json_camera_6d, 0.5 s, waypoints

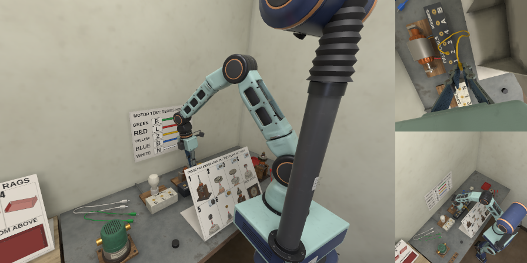R -26 189 934, 16 91 37, 61 20 -77, 11. Base. Camera 671, 2 -94 -34
{"arm": {"position": [-0.026, 0.189, 0.934], "rotation": [0.776, -0.350, 0.525, 0.610, 0.202, -0.766], "gripper": 0.011}, "base": [0.000, 0.000, 0.000]}

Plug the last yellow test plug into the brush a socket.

{"arm": {"position": [0.054, 0.173, 1.038], "rotation": [0.589, -0.791, 0.165, 0.569, 0.261, -0.780], "gripper": 0.000}, "base": [0.000, 0.000, 0.000]}
